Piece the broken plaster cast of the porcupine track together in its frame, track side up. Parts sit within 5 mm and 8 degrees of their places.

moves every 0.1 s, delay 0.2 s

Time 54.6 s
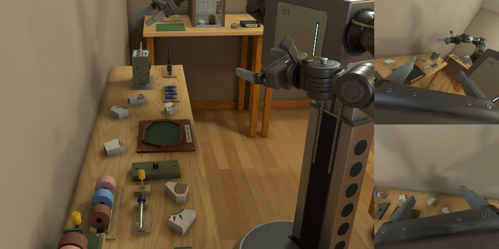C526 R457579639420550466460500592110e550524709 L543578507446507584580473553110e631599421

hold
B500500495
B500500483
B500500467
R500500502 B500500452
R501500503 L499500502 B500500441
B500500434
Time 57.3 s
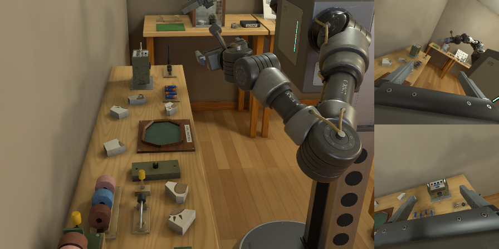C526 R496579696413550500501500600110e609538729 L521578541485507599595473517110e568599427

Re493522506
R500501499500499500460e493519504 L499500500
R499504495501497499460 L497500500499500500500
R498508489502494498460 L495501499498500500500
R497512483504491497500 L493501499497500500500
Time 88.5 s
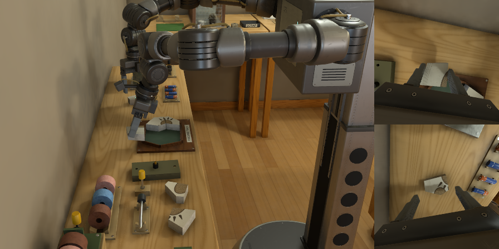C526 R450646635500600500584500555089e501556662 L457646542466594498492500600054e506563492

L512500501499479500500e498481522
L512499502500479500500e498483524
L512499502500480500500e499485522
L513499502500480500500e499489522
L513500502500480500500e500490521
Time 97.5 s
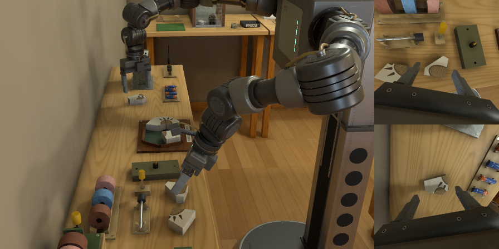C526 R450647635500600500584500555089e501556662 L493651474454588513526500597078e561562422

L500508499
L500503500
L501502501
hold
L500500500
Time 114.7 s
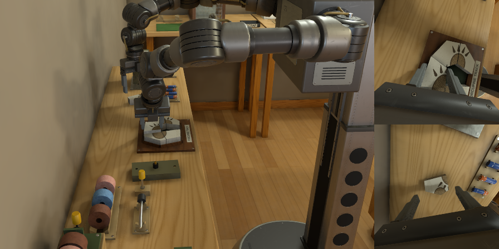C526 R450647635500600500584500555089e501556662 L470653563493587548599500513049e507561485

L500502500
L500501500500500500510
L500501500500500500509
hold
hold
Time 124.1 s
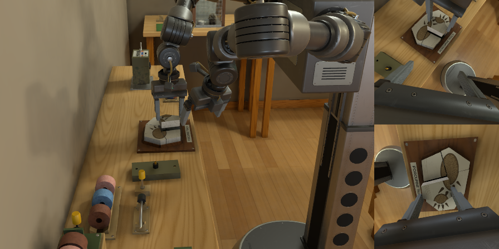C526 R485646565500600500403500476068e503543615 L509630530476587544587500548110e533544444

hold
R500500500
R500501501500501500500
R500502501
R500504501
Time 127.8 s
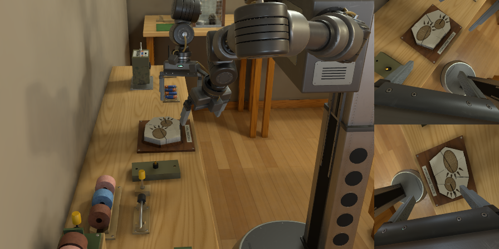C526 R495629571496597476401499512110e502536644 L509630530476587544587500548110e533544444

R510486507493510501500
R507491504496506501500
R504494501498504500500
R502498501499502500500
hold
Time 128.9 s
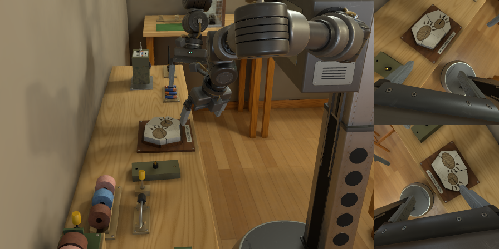C526 R500622574489593466404500529110e504534655 L509630530476587544587500548110e533544444

hold
hold
hold
hold
hold
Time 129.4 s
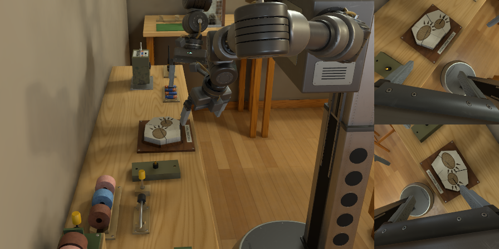C526 R500623574489593466404500529110e504534655 L509630530476587544587500548110e533544444

hold
hold
hold
hold
hold
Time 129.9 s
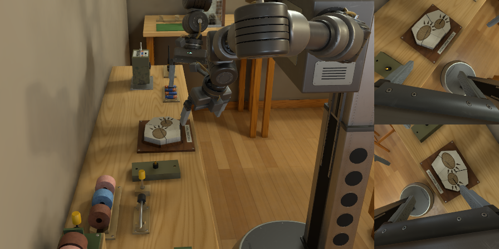C526 R500623574489593466404500529110e504534655 L509630530476587544587500548110e533544444

done
